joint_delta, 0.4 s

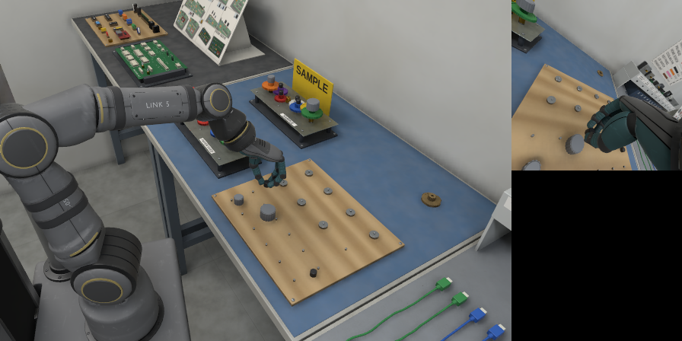R joints 10 -22 37 124 -17 49 54, 378 133 89, 0 -1 -100, 95 -30 0, 6, tips 13 30 104, 20 49 105, 5 48 105. Torso joints 362. Base. Camera 180 -505 669, 20 74 -64, 97 -25 1

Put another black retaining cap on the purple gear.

R472581645364461572557494t500507498i499497499m501498500 B500500500
